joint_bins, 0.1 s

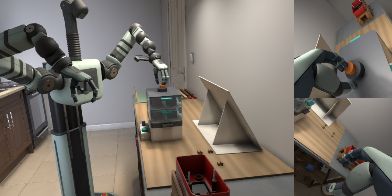R joints 156 62 48 107 61 -23 -69, 473 -294 296, 1 0 -100, 87 49 1, 49, tips 13 8 104, 20 70 105, 6 70 105, -9 33 55. L joints 159 37 37 119 38 -10 -29, 482 167 277, 3 -2 -100, -95 32 -3, 34, tips 13 -16 104, 20 -63 105, 5 -63 104, -8 -34 55. Torso joints 756. Base. Camera 1087 -754 462, -59 78 -23, 80 59 -6

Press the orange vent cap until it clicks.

128 128 128 128 128 128 128 156 128 128 128 128 128 128 128 128 128 128 128 128 127 128 128 128 128 129 128 114 128 128 128 128 128 128 128 128 128 128 128 128 128 128 128 128
